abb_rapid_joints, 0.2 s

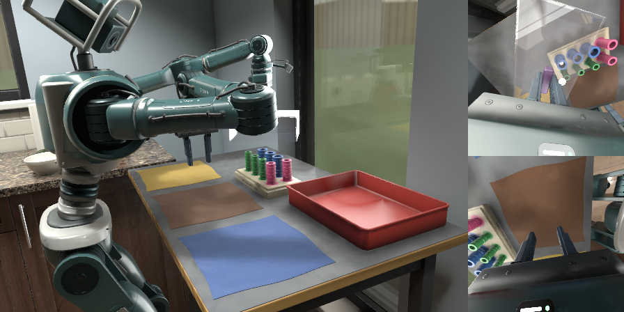R joints 91 38 -79 138 -81 97 11, 275 -111 129, 1 0 -100, -100 1 -1, 42. L joints 101 7 -82 55 94 -104 12, 561 41 215, 0 0 -100, -60 -80 0, 16. Torso joints 416. Base. Camera -12 -1052 406, 37 89 -27, 91 -40 -6
T_ROB_R: MoveAbsJ [91.3,38.4,-78.8,137.6,-80.9,97.5,10.6], vmax, fine, tool0;
T_ROB_R: g_MoveTo 42.3;
T_ROB_L: MoveAbsJ [101.4,7.0,-82.3,54.7,94.0,-103.7,12.0], vmax, fine, tool0;
T_ROB_L: g_MoveTo 15.6;
Set_torso [415.9];
Set_base [0.0,0.0,0.0];

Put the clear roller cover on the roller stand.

T_ROB_R: MoveAbsJ [91.3,38.4,-78.8,137.7,-80.9,97.5,10.6], vmax, fine, tool0;
T_ROB_L: MoveAbsJ [101.2,5.6,-81.7,55.7,93.9,-103.8,7.4], vmax, fine, tool0;
T_ROB_L: g_MoveTo 10.1;
Set_base [-0.1,0.0,0.0];
